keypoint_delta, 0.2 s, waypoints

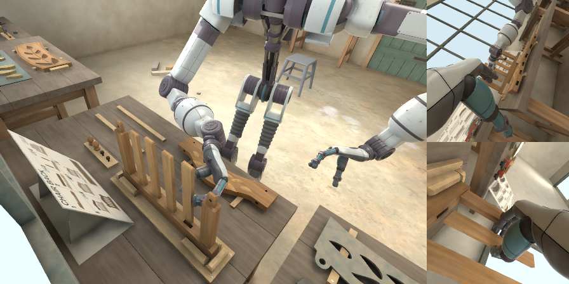R -21 537 399, -66 2 -75, 75 0 -66, 30, tips 21 31 153, 34 81 154, 10 82 154. L 502 659 618, -56 64 -52, 80 58 -16, 119, tips 21 14 152, 33 -129 154, 9 -130 154. Base. Camera 1465, 5 65 76, 100 -7 0

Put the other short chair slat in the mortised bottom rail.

R497500498511500490489500510t503525494i499489497m499487495 L500499500500500500500500500t500500500i499500500m499500500 B501500500
